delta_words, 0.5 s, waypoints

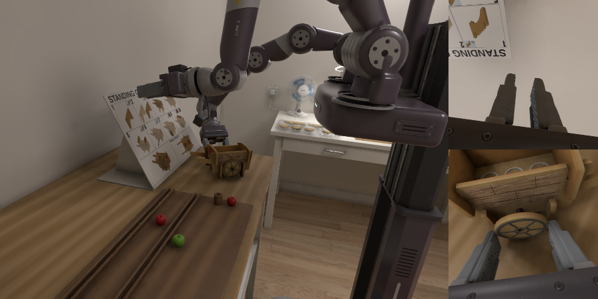R 10 400 1048, 28 65 -71, -93 0 -37, 64. L -184 134 769, -90 26 34, -40 -19 -90, 22. Base. Camera 432, 2 33 94, 100 -7 0

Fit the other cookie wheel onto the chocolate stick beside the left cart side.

R right 4 near 8 close 4 L right 0 tipaway 0 B500500500
